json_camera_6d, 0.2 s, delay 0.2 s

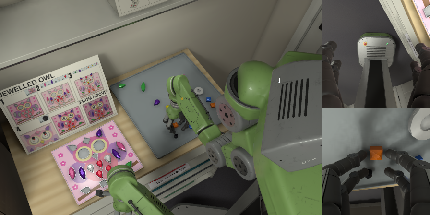R 71 87 1377, 2 69 73, 94 -27 23, 29, tips 18 -23 147, 18 23 147, -18 23 147, -18 -23 147. L -122 344 1067, -5 54 84, 11 -83 54, 126, tips 18 74 147, 18 -74 147, -18 -74 147, -18 74 147. Base. Camera 1224, 5 -54 -84
{"right": {"position": [0.071, 0.087, 1.377], "rotation": [-0.352, -0.675, 0.648, 0.936, -0.269, 0.228], "gripper": 0.029, "thumb": [0.018, -0.023, 0.147], "index": [0.018, 0.023, 0.147], "middle": [-0.018, 0.023, 0.147], "ring": [-0.018, -0.023, 0.147]}, "left": {"position": [-0.122, 0.344, 1.067], "rotation": [-0.993, -0.117, 0.018, 0.108, -0.833, 0.543], "gripper": 0.126, "thumb": [0.018, 0.074, 0.147], "index": [0.018, -0.074, 0.147], "middle": [-0.018, -0.074, 0.147], "ring": [-0.018, 0.074, 0.147]}, "base": [0.000, 0.000, 0.000]}

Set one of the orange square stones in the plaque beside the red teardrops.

{"right": {"position": [0.071, 0.087, 1.377], "rotation": [-0.353, -0.676, 0.648, 0.936, -0.269, 0.229], "gripper": 0.004, "thumb": [0.018, -0.014, 0.147], "index": [0.018, 0.015, 0.147], "middle": [-0.018, 0.014, 0.147], "ring": [-0.018, -0.014, 0.147]}, "left": {"position": [-0.122, 0.344, 1.067], "rotation": [-0.993, -0.117, 0.017, 0.108, -0.833, 0.542], "gripper": 0.126, "thumb": [0.018, 0.074, 0.147], "index": [0.018, -0.074, 0.147], "middle": [-0.018, -0.074, 0.147], "ring": [-0.018, 0.074, 0.147]}, "base": [0.000, 0.000, 0.000]}
